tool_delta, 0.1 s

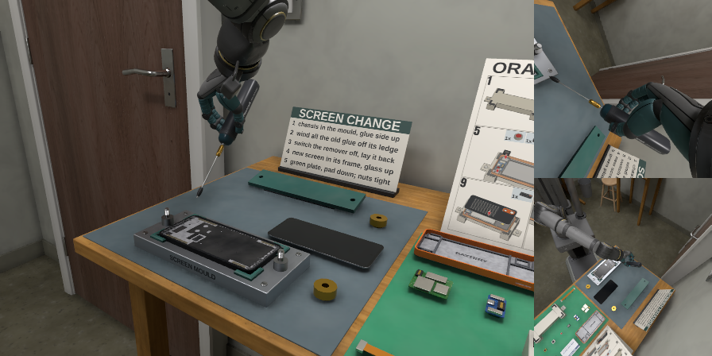R -59 137 621, 26 88 39, -83 0 56, 21, tips 12 21 104, 20 54 105, 5 55 105. Base. Camera 286, 1 34 94, 100 -2 0

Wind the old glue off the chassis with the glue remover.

R499499500500500500485t501517495i498492498m500492497 B500500500
